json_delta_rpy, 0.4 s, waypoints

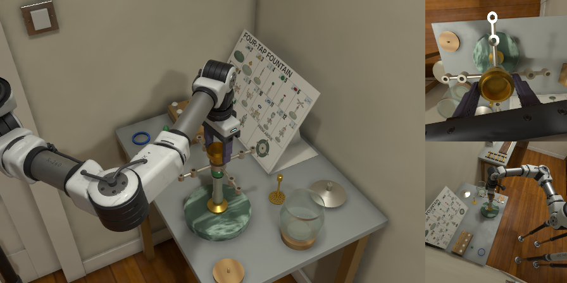R 705 -152 253, 0 0 -100, -11 99 0, 58. Base. Camera 251 -874 1063, 38 63 -67, 85 -52 0

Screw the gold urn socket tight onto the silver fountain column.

{"arm": {"position": {"x": 0.3, "y": -1.3, "z": 0.0}, "rotation": {"roll": -0.1, "pitch": -0.2, "yaw": -17.6}, "grip": 0.49}}
